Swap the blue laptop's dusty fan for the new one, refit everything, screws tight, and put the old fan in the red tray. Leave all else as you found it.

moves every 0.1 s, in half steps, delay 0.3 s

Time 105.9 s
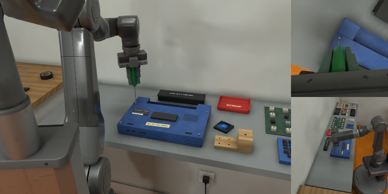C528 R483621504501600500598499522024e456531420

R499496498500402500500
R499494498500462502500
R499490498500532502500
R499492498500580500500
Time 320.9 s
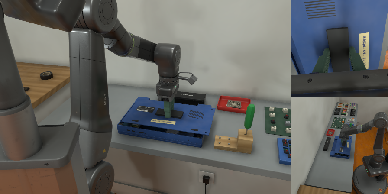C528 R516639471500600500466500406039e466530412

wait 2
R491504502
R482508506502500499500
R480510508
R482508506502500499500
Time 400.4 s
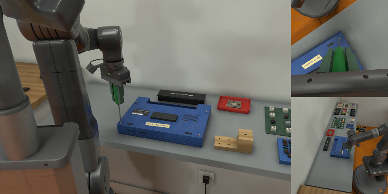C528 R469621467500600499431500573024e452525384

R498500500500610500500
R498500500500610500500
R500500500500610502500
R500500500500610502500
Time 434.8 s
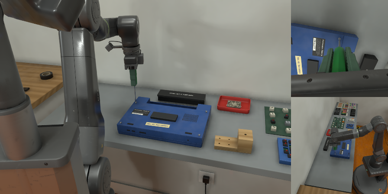C528 R482621504500600500518500598024e456531421

R499500498500608500500
R499500498500610500500
R499498498500610502500
R499498498500610502500
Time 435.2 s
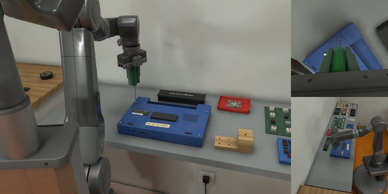C528 R483621504500600500585500552024e456531421

R499498498500610500500
R499498498500610500500
R499496498500598500500
R499494498500536502500
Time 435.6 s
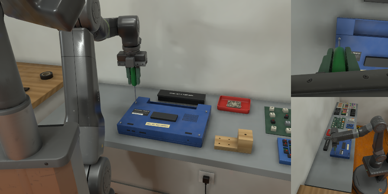C528 R483621504500600500596500471024e456531421

R500492500501468502500
R500492500502420500500
R499494498500396500500
R499496498500386500500
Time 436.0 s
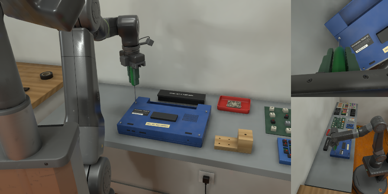C528 R482621504500600499561499421024e456531421

R500498498500384500500
R501498496500384500500
R499498498500384500500
R499498498500384500500
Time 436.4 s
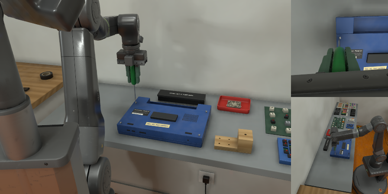C528 R482620504500600500599500483024e457531421

R499500498500384500500
R500500498502384500500
R500498498502382500500
R500498498500382500500
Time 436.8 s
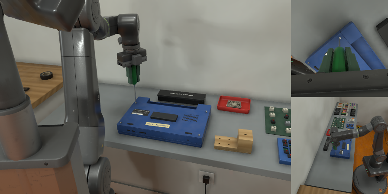C528 R482620504500600499575501566024e456531421

R498500500500384500500
R498502500500384500500
R498504500500392500500
R501504496502434500500
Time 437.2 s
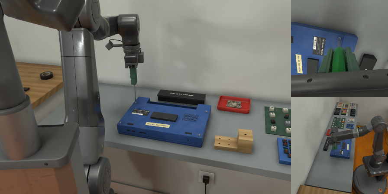C528 R483620504500600500495500600024e457531421

R504504493502476500500
R504504493
hold
hold
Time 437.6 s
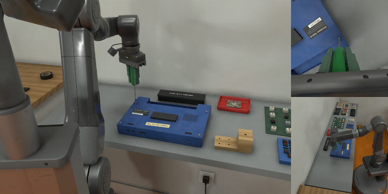C528 R482621504500600500430500571024e457531421

R500500500499548498500
R498498500499596498500
R498498500498610500500
R498500500500608500500
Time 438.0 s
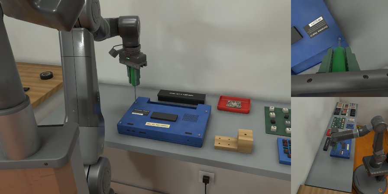C528 R483621504499600501428499569024e457531420

R499500498500608500500
R499498498500610500500
R500498498500610500500
R500498498498610500500
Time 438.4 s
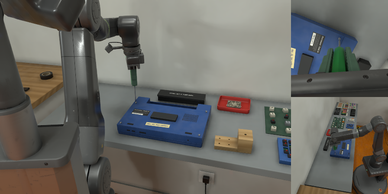C528 R482621504500600500497500600024e457531421

R499498498498610500500
R499500498500608500500
R499500498500608500500
R498498500500610502500
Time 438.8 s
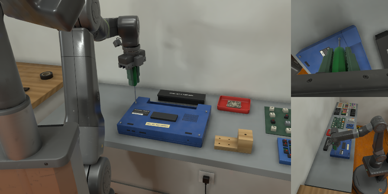C528 R483621504500600500573500568024e457531421

R498498500500610502500
R499498498500610500500
R499498498502610500500
R499496498502598500500
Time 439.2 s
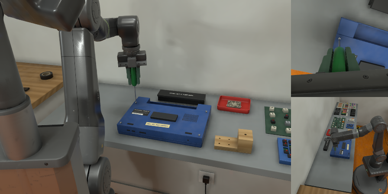C528 R483621504500600500600499492024e456531421

R499494498500536502500
R500490500500468502500
R500492500502420500500
R499496498502394500500
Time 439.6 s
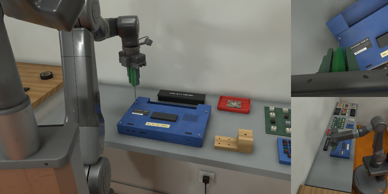C528 R483621504501600500563500422024e456531421

R499498496500386500500
R500498498500384500500
R499498498500384500500
R499498498500384500500
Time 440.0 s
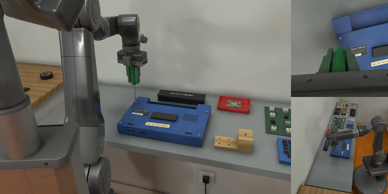C528 R482620504500600500593500462024e456531421

R500498498500384498500
R500498498500384498500
R499498498500384500500
R499498498500384500500
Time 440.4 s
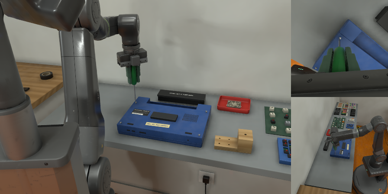C528 R482620504499600500588501548024e457531421

R500500498500384500500
R500502500500382500500
R498502500500382500500
R498502500500392500500
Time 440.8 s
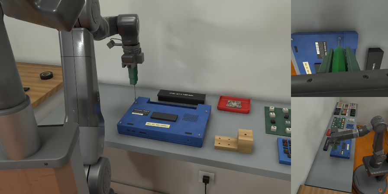C528 R482620504500600500517500598024e456531421

R501504496500434500500
R504506493500478500500
R504504493
R503502495500500500500
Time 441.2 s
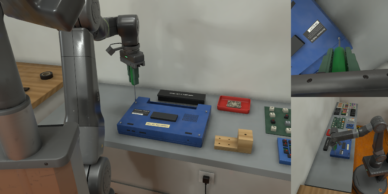C528 R482621504500600500436501577024e456531421

hold
hold
R500500498498548500500
R498498500498594500500
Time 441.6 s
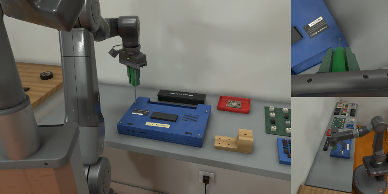C528 R483621504500600501428499569024e457531420

R498498500498610500500
R498498500498610500500
R498498500498608500500
R499498498500608500500
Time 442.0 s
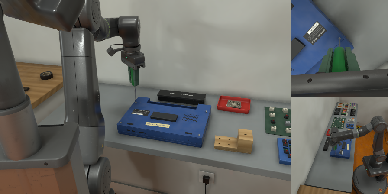C528 R483621504499600500456499590024e457531421

R499498498500610500500
R499498498500610500500
R499498498498610500500
R499498498500610500500
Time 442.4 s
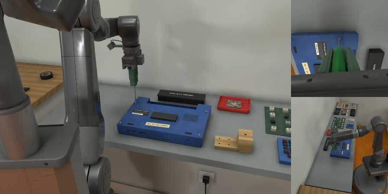C528 R482621504500600500538500593024e457531421

R499500498500610502500
R499498498500610502500
R499498498500610502500
R499498498500608502500
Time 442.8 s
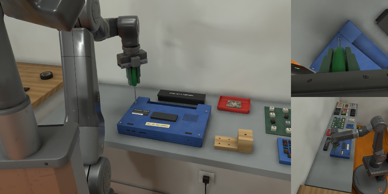C528 R482621504500600500594500533024e456531421

R499498498500608502500
R498496500500598500500
R498494500500538500500
R499492498500468502500
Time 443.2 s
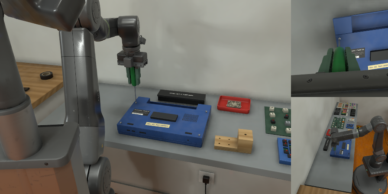C528 R483621504500600500588500452024e457531421

R499492498501420502500
R500494498502396500500
R500496498500386500500
R499498498500384500500
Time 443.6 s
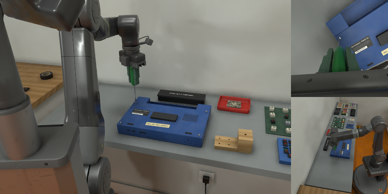C528 R482621504500600499571500429024e457531421

R499500498500384500500
R499498498500384498500
R500498498500384500500
R500498498500384500500
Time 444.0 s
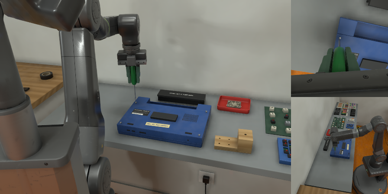C528 R482620504499600500600501506024e457531421

R500498498502382500500
R499498498502382500500
R499500498500384500500
R498502500500384500500
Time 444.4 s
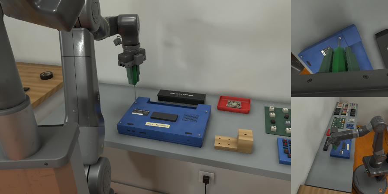C528 R483620504500600499558501581024e457531421

R498502500500384500500
R498502500500392500500
R501504496500432500500
R506504493
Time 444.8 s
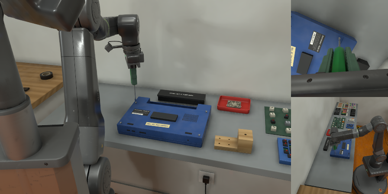C528 R482620504500600500484500599024e456531421

R506504493
R503502495500500500500
R501500496
hold
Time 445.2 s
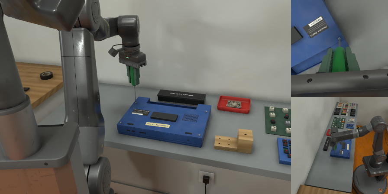C528 R483621504500600500428500570024e457531421

R501500496499508498500
R500500498499548498500
R498498500498590500500
R498498500498606500500
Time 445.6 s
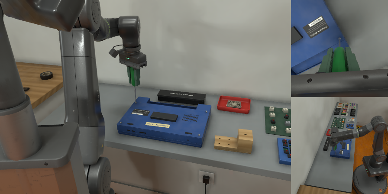C528 R483621504499600500428499570024e457531421

R498498500500608500500
R499498498500610500500
R499498498500610500500
R499498498498608500500
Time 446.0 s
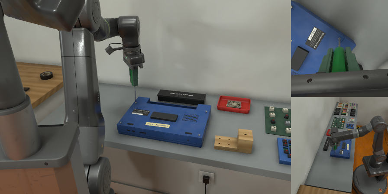C528 R483621504500600500476500597024e457531421

R499498498498608500500
R499498498498610500500
R499498498500610500500
R499498498500610502500
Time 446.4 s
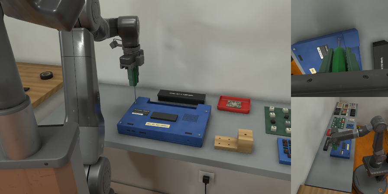C528 R482621504500600500556500583024e456531421

R500498498500610502500
R499498498500610502500
R499498498500610500500
R499498498500610500500
